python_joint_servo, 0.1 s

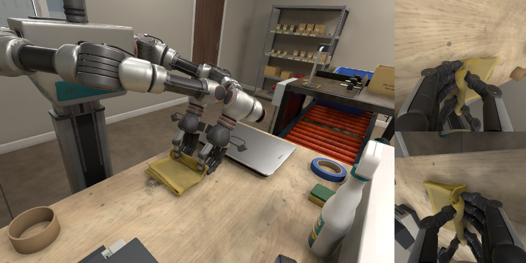R joints 92 -23 -110 52 -89 101 158, 490 106 36, 10 -49 -86, -5 86 -50, 7, tips 0 -12 145, 23 10 145, 0 13 147, -23 9 146. L joints 69 36 -75 77 -80 74 -54, 595 113 37, -7 -50 -86, 5 -87 49, 9, tips 0 14 146, 23 -7 146, 0 -13 147, -23 -8 147. Torso joints 711. Camera 912 -320 445, -56 68 -46, 74 67 8
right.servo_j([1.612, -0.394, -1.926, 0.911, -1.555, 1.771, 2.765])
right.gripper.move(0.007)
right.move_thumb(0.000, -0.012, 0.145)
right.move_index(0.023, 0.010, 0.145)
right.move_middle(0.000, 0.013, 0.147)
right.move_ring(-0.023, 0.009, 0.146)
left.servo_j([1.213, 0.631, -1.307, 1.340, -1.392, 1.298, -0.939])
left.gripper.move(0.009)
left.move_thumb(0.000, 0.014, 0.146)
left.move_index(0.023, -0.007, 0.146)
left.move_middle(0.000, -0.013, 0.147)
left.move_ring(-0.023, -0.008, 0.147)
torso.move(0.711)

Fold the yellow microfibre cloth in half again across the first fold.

right.servo_j([1.638, -0.318, -1.887, 1.022, -1.547, 1.726, 2.808])
right.gripper.move(0.000)
right.move_thumb(0.000, -0.003, 0.141)
right.move_middle(0.000, 0.006, 0.145)
right.move_ring(-0.023, 0.006, 0.145)
left.servo_j([1.244, 0.606, -1.320, 1.337, -1.409, 1.323, -0.899])
left.gripper.move(0.000)
left.move_thumb(0.000, 0.009, 0.144)
left.move_index(0.023, -0.007, 0.147)
left.move_middle(0.000, -0.010, 0.146)
left.move_ring(-0.023, -0.006, 0.146)
